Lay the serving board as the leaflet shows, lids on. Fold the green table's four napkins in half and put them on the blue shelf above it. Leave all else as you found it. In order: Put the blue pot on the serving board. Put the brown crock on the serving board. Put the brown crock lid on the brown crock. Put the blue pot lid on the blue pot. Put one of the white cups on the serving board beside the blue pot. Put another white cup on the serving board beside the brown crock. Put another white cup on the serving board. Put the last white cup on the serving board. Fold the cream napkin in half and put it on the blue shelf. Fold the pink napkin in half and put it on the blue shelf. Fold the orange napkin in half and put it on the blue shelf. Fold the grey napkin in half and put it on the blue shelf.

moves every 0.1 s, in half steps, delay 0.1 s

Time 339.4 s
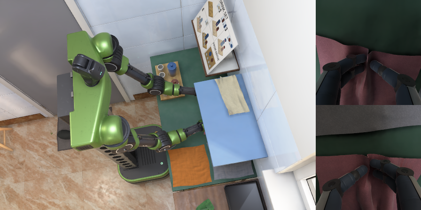C567 R550958385499600500400499490001t500493642i512509644m488513645e457881349 L549958433499600500600501508003t500509642i512491644m488488645e449877438

R498500500m500486494 L498502500t500485492i500514494m500514494
R498502500t500513493
Ri500488495
R498502500 Li500513494m500514494
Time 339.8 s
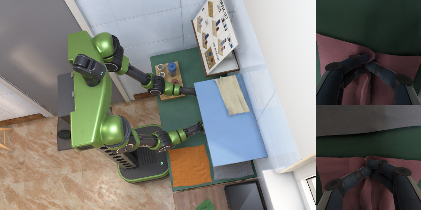C567 R550959385499600500400499490000t500497640i512506643m488507643e456882349 L549958433499600500600501508000t500505640i512493643m488493644e449878438

hold
Rt500514493i500488495
hold
Ri500487494 Li500514494
Rt500514492m500486494
R498500500500500498500 L498500500501500496500
R496496499501500494500 L496496501500500492500
R496490499501500486500 L494490501501500486500t500485492
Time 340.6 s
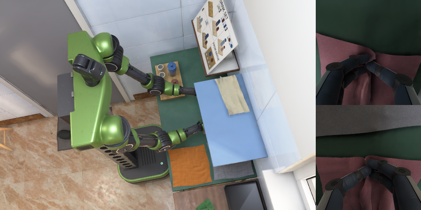C567 R550958385500600500400500490000t500497641i512506644m488507644e456882349 L549958433500600500600500508000t500505641i512494644m488493644e449878438

R496482501502500480500t500515492 L492484500500498480500
R494474501504500474500 L488478499501498476500
R492468500505500470500 L486470499503498470500m500514493
R492466500503500468500 L484466498503498468500
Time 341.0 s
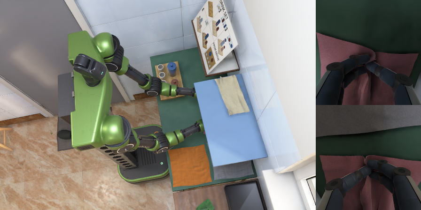C567 R550957385508600501401508491000t500497641i512506644m488507644e451884347 L548957434508600501599492509000t500505641i512494644m488493644e442881438

R492464500503500468500m500485493 L484464498503498466500
R492464500503500468500 L482462500503498466500
R490462500503498466500i500486493 L482462500503498468500
R488460499503498466500 L480460500503498468500
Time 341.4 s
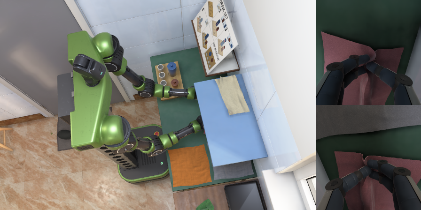C567 R550951385524597503403524491000t500497641i512506644m488507644e443887344 L547951433525597503596475509000t500505641i512494644m488493644e431886438

R486456499503498466500 L478458499503498468500
R486454499503498466500 L474454496503498466500
R484450498503500466500 L472450496503498466500
R480448498503500468500 L470446495503498466500
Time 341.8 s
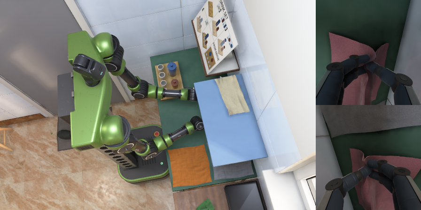C567 R548945385541591505409541491000t500497641i512506644m488507644e434889340 L544945433541591505591459510000t500505641i512494644m488493644e420889439

R476444497503498468500 L466444497503498468500
R470442495502498472500 L460442495502498472500
R462440494503498476500 L452440494503498476500
R454440494502500480500 L446440492502498480500
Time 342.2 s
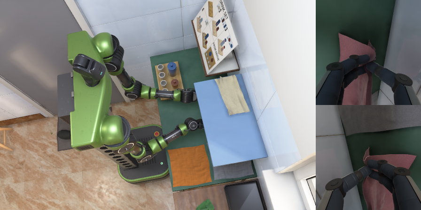C567 R546937385556583506418556491000t500497641i512506644m488507644e426891336 L540937433556583507582444510000t500504641i512494644m488493644e409890440

R446440492501500486500 L441440491501498486500
R439442489 L433444489
R431444489 L426446490
R425448487500500502500 L421450489502500502500
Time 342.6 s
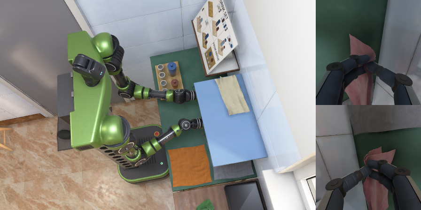C567 R539928384563578507423563491000t500497641i512506644m488507644e418891331 L531927431563577508577437510000t500504641i512494644m488493644e398891442

R421450487501500506500 L419452488501500506500
R417454486500500510500 L417456488500500510500
R415460485499500512500 L415460485497500512500
R413462485498500516500 L413462485498500516500
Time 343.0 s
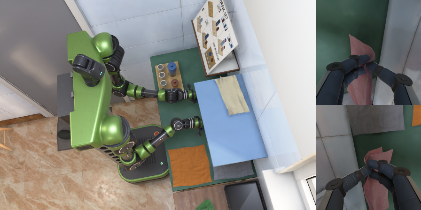C567 R527920382561579507422562491000t500497641i512506644m488507644e410890325 L519920430561579508578438510000t500504641i512494644m488493644e388890444

R415464485498500518500 L413462485498500516500
R419458486498500518500 L417458488498500518500
R425454487498500518500 L423454487498502518500
R433446489498500518500 L433446489498500520500
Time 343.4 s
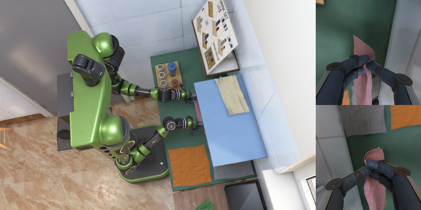C567 R514914379554584507417555491000t500497641i512506644m488507644e404889319 L506914427555583508583445511000t500504641i512494644m488493644e380888448

R443438491498500520500 L441438491498500520500
R453428492498500520500 L450428493498500520500
R461420493498500520500 L459420493498500520500
R466418495498500520500 L468418495498500520500
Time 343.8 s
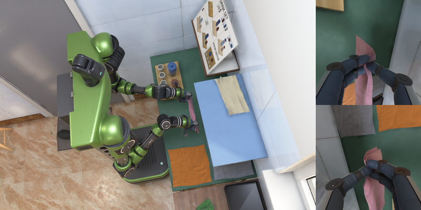C567 R505906378546589506412546491000t500497641i512506644m488507644e403888317 L496906426546588506588453512000t500504641i512494644m488493644e378887450

R470422495498500518500 L472420496498500518500
R476432497497500516500 L478432497498500516500
R482446496497500512500 L482444498497500512500
R488464497498500508500 L488464497498500510500
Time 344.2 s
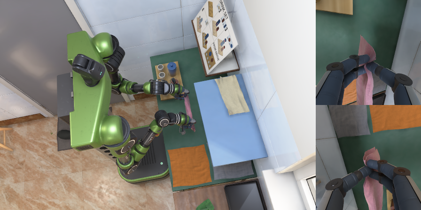C567 R500894377537593505408538490000t500497641i512506644m488507644e407889321 L492894425538592505592462512000t500504641i512494644m488493644e384889448

R492480498 L492478498
hold
R496496499500500502500
hold
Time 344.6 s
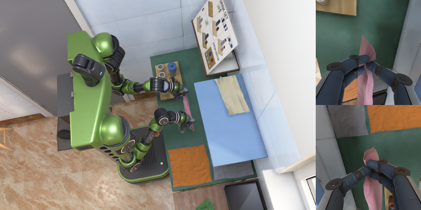C567 R498889377534594504407535490000t500497641i512506644m488507644e410890323 L490889425534594504593466512000t500504641i512494644m488493644e388890446

hold
hold
R498492500e498492500 L498494500e498492502
R498478500e498478500 L498478500e498478502
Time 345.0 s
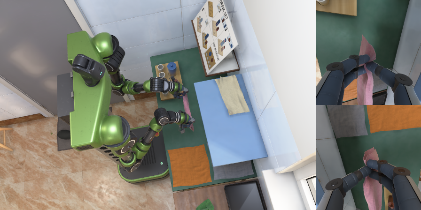C567 R498889377534594504406534490000t500497641i512506644m488507644e410890324 L490889425534594504593466513000t500504641i512494644m488493644e388890446

R498460500e500460500 L498460500e498460502
R498442500e502448502 L498440500e502448498
R498428500e507442506 L498428500e507442497
R498428500e505440505 L498428500e505440497
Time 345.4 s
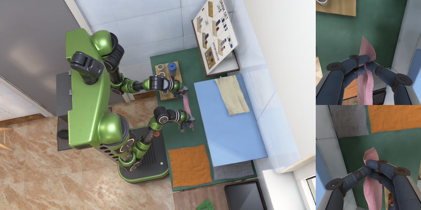C567 R498883377534594504406534490000t500497641i512506644m488507644e410886324 L490883425534594504593466513000t500504641i512494644m488493644e388885446

R498430500e503440503 L498430500e502440498
R498438500e500440500 L498436500e500440500
R498446500e495440495 L498446500e493438503
R498464500e492450492 L498464500e489450504
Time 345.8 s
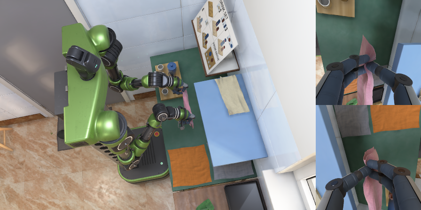C567 R498872377534594504406534490000t500497641i512506644m488507644e411876325 L490873425534594504593466513000t500504641i512494644m488493644e389876446

hold
hold
hold
hold
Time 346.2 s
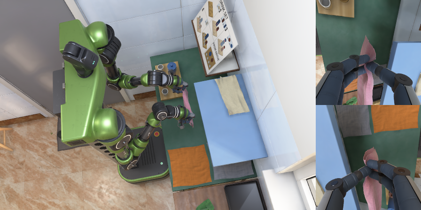C567 R498869377534594504406534490000t500497641i512506644m488507644e410870324 L490869425534594504593466513000t500504641i512494644m488493644e388870446

hold
hold
hold
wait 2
R500486498499500504500 L500486498500500502500
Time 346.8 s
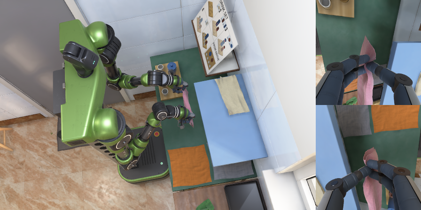C567 R498869377534594504406534490000t500497641i512506644m488507644e410870324 L490869425534594504593466513000t500504641i512494644m488493644e388870446

R503472497500500508500 L503472497500500508500
R510450494499500514500 L508450493499502514500
R514434493498502518500 L514432493498502520500
R520418492497502522500 L520416492497502522500
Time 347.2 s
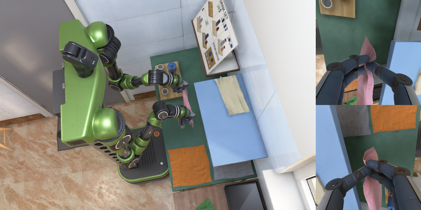C567 R499866376531595504405531490000t500497641i512506644m488507644e413870327 L491866424531595504594469513000t500504641i512494644m488493644e393870444

R524408493497502522500 L524406493497500522500
R530402496498500520500 L528402496498500520500
R533402499498500516500 L531402499498500516500
R536410502498500508500 L536410502500500508500
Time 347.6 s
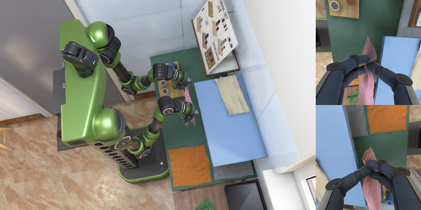C567 R502853375520598502403520490000t500497641i512506644m488507644e431870341 L494853423520598503597480513000t500505641i512494644m488493644e415870437

R542420505500500498500 L544420506500500498500
R550434507501500488500 L550434507503500488500
R556448508502500480500 L556448508502500480500
R561464510502500472500 L561464510504500472500
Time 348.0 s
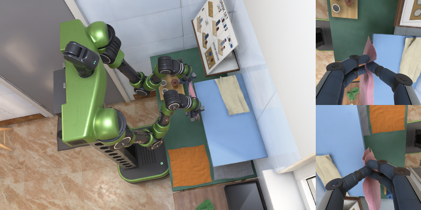C567 R509841376518598502402519490000t500497641i512506644m488507644e447865351 L501841424518598502597482512000t500505641i512494644m488493644e433865432

R563476510503500468500 L563476510503500468500
R561486511502500464500 L563488510504500464500
R559494511504500464500 L559494511504500462500
R553502510504500462500 L553502510504500462500
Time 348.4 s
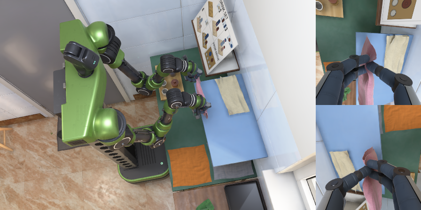C567 R519836378533594504406533490000t500497641i512506644m488507644e448864351 L511836425533594504594467512000t500504641i512494644m488493644e435864432

R551508509504500462500 L549506509504500462500
R547514508502500462500 L547514508504500462500
R543518508502500462500 L543518508504500462500
R539522507504500464500 L539522507504500464500
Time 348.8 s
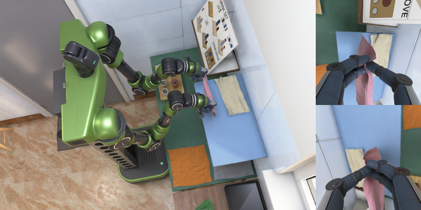C567 R528837379550586505414551491000t500497641i512506644m488507644e442867347 L520837427550586507586449511000t500504641i512494644m488493644e427867434

R534524505503500466500 L536524506505500466500m500515493
R527524506504500472500 L528524504504500472500i500514493
R521522505503500478500 L520522502503500478500
L512516501t500485492
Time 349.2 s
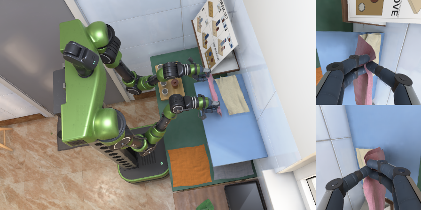C567 R535840380565576506424565493000t500497641i512506644m488507644e433869341 L527840428565576509575435510000t500504641i512494644m488493644e417869437

R506508501500500492500
hold
L498500500500500498500
hold
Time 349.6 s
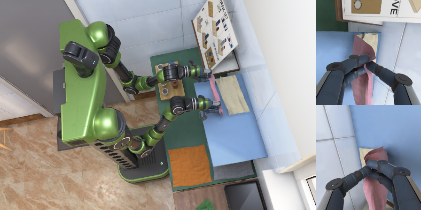C567 R537842381569572507428569493000t500497641i512506644m488507644e430870340 L529842428569572509571431509000t500504641i512494644m488493644e414870438

hold
hold
hold
hold
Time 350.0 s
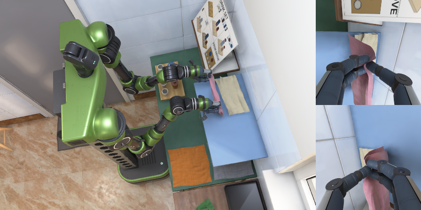C567 R537842381569572507429570493000t500497641i512506644m488507644e430870339 L529842428569572509571430509000t500504641i512494644m488493645e413870438

hold
hold
hold
hold
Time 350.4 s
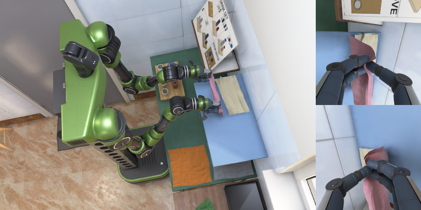C567 R537842381569572507429570493000t500497641i512506644m488507644e430870339 L529842428569572509571430509000t500504641i512494644m488493645e413870438

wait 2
R502500498 L502500500
R506504499500500498500 L508502502500500498500
R514508501501500496500 L516506503499500496500
R518512502501500494500 L520510504
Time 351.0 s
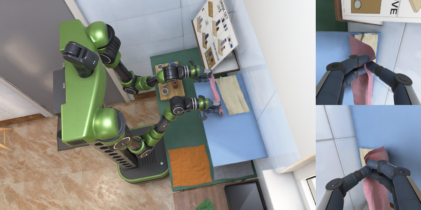C567 R537842381569572507429570493000t500497641i512506644m488507644e430870339 L529842428569572509571430509000t500504641i512494644m488493645e414870438

R514516501501500494500 L516516503499500494500
R504518499501500494500 L506518501
R490524498 L490524500501502494500
R479526495501500496500 L478526497
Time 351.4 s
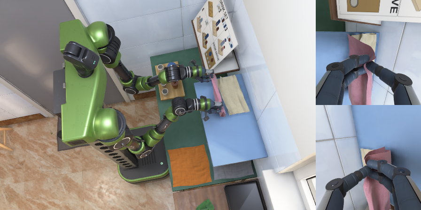C567 R540845381571570507431572493000t500497641i512506644m488507644e429870339 L532844429571570509569428509000t500504641i512494644m488493645e413870438

R472526496 L470528495
R468528495501500496500 L468528495500500498500
R470530495 L470530495
R470532495 L472532496500500498500
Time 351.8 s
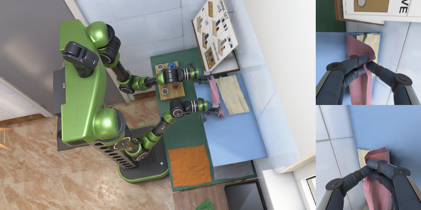C567 R537849381573568508432573494000t500497641i512506644m488507644e424871335 L529849428572569509568427508000t500504641i512494644m488493645e406871440

R472532496500500498500 L472532496500500498500
R472532496 L470532495501500496500
R470532495498500498500 L470532495
R470532495 L470532495
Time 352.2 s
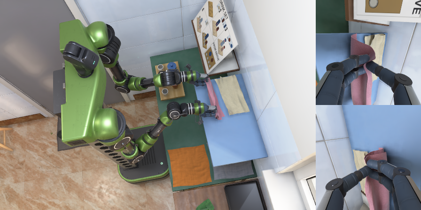C567 R533854380573568508433574494000t500497641i512506644m488507644e418871331 L525854428573568509567426508000t500504641i512494644m488493645e399871442

R472534496498500498500 L472534496500500498500
R474534496501500496500 L474534496500500498500
R476534497 L476534497
R477536495 L476536497501500496500
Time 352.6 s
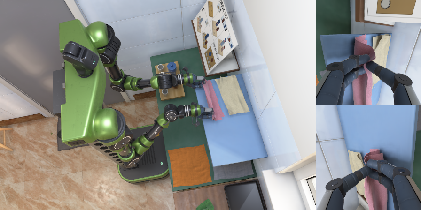C567 R529859379574567507434574493000t500497641i512506644m488507644e413870327 L521859427574567509566426508000t500504641i512494644m488493645e393870444

R479532495501500496500 L477534495
R479532495 L479532495501500496500
R482526498499500496500 L482526496499500496500
R484520498 L486520499
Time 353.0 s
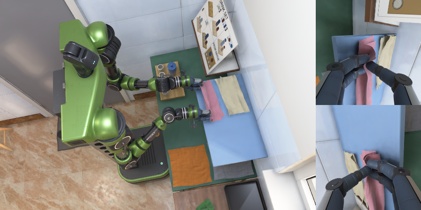C567 R526864379575565508435576494000t500497641i512506644m488507644e408870323 L518864427575565510565424508000t500504641i512494644m488493645e387870446

R490512498 L490512498
R494506499500500498500
hold
R498500500
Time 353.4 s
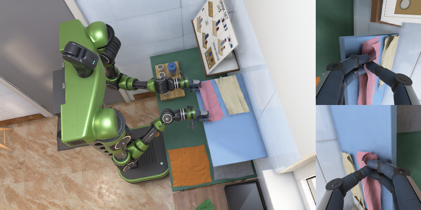C567 R524867378576565507436576494000t500497641i512506644m488507644e406869321 L516867426576564509564424508000t500504641i512494644m488493645e384869447

hold
hold
R502490500 L502490500
R508480500500500502500 L508480502
R516464502 L516464502502500502500
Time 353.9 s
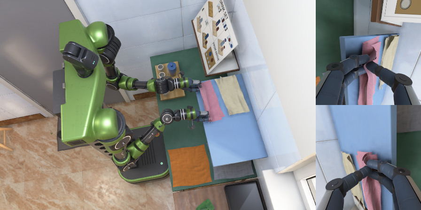C567 R524867379576564508436577494000t500497641i512506644m488507644e406869321 L516866426576565509564424508000t500504641i512494644m488493645e384869447

R524452501499500504500 L524452503501500504500
R532440503499500506500 L530440503501500506500
R536434502499500506500 L536434504499500506500
R540428505501500506500 L538428504499500506500
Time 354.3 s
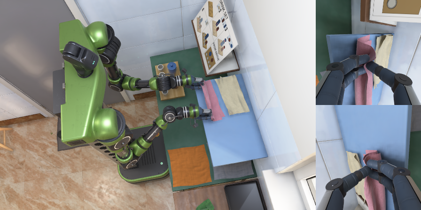C567 R528860379575566507434575493000t500497641i512506644m488507644e410870325 L520860427574566510566425508000t500504641i512494644m488493645e390870445

R540426505501500506500 L539426507499500506500
R541426507501500506500 L541426507501500506500
R541430507499500506500 L541430507501500506500
R543438508499500506500 L543438508
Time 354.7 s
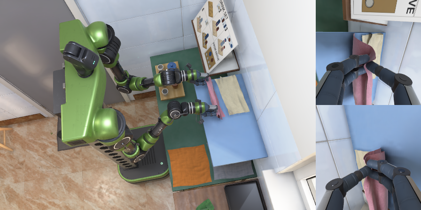C567 R535849380572569507432573494000t500497641i512506644m488507644e421871333 L526849428572569509568427509000t500504641i512494644m488493645e403871441

R543450508 L544450506499500504500
R540466505 L539466507
R532482505 L532482505
R520492502 L520492504
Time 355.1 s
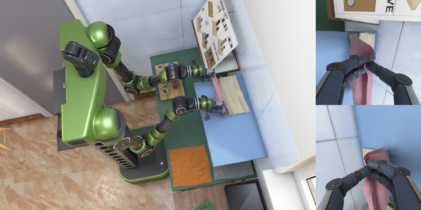C567 R542842381571570507430571493000t500497641i512506644m488507644e432870340 L533842429570570509570429509000t500504641i512494644m488493645e415870438

R508496502500500500500
hold
R498498500
hold
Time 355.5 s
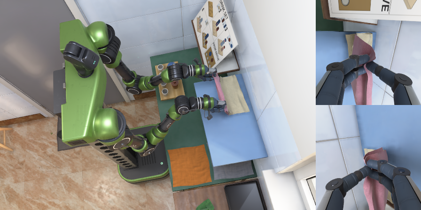C567 R543841381571571507430571493000t500497641i512506644m488507644e434869342 L535841429570570509570429509000t500504641i512494644m488493645e418869437

hold
hold
hold
hold
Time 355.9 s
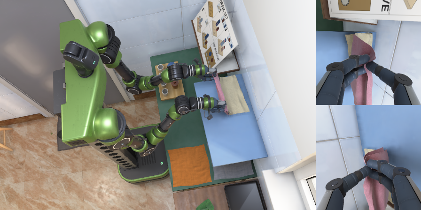C567 R544841381571571507430571493000t500497641i512506644m488507644e435869342 L536841429570570509570429509000t500504641i512494644m488493645e418869437

hold
hold
hold
hold
